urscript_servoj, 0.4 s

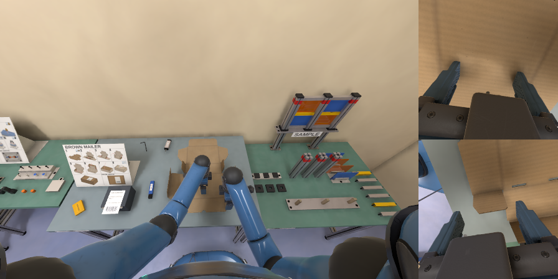R joints -19 -3 113 0 -110 -70, 386 -108 98, 0 0 -100, 100 -2 0, 86. L joints -26 20 68 1 -90 -65, 501 9 16, -2 0 -100, -100 2 2, 88. Torso joints 797. Base. Camera 102 -3 870, 66 -3 -75, -5 -100 0
servoj([-0.3322, -0.0584, 1.9772, 0.0037, -1.9169, -1.2200]) # right
rq_move(22) # right
servoj([-0.4493, 0.3538, 1.1883, 0.0099, -1.5660, -1.1374]) # left
rq_move(17) # left
set_torso([0.797])
set_base([0.000, 0.000, 0.0000])

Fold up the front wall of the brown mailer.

servoj([-0.3112, -0.0586, 1.8278, 0.0049, -1.7706, -1.2413]) # right
servoj([-0.4399, 0.3894, 1.0915, 0.0286, -1.5487, -1.1493]) # left
rq_move(13) # left
set_torso([0.796])
set_base([0.000, 0.000, 0.0004])
